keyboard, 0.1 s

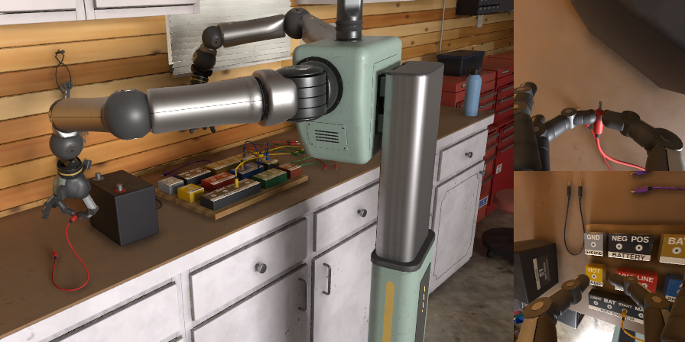R -240 433 1673, -27 94 -22, 59 34 73, 23, tips 0 -21 145, 23 102 129, 0 20 146, -23 101 131. L -492 561 1249, -12 95 29, 95 19 -23, 5, tips 0 12 128, 23 -83 143, 0 -11 130, -23 -79 145. Base. Camera 658, -1 33 94, 100 2 0

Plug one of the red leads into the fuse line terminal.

R> a4 r3 s15 k1 q2 j3 L> d4 r10 s2 i3 e8 j3 x5
